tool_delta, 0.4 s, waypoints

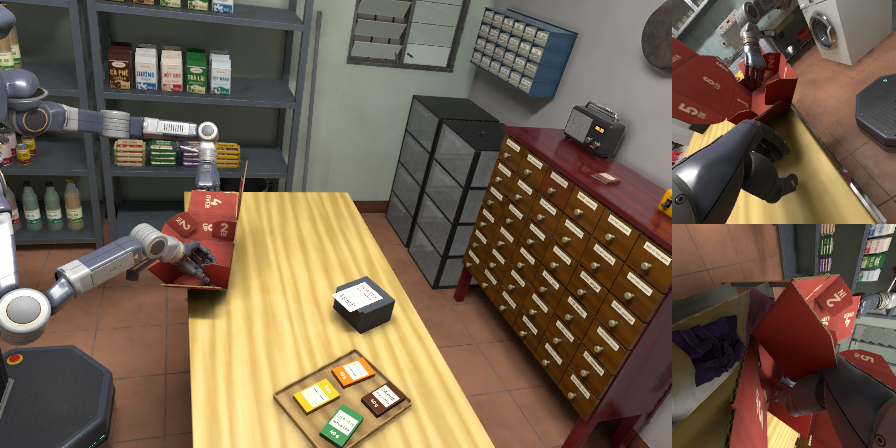R -226 879 1105, 74 67 5, -26 22 94, 0, tips 20 39 124, 18 51 125, 5 47 122, -11 45 120, -27 49 110. L -322 870 1472, 1 100 -5, -19 5 98, 29, tips 15 -25 124, 21 -69 125, 4 -69 125, -13 -69 122, -27 -72 109. Base. Camera 1727, 8 51 86, 99 -15 0

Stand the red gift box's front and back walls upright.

R498497505498507500500t502523490i502484492m500495497r500500500l500501500 L558500491511497485501t500499500i500500500m500500500r500500500l500500500 B500500500
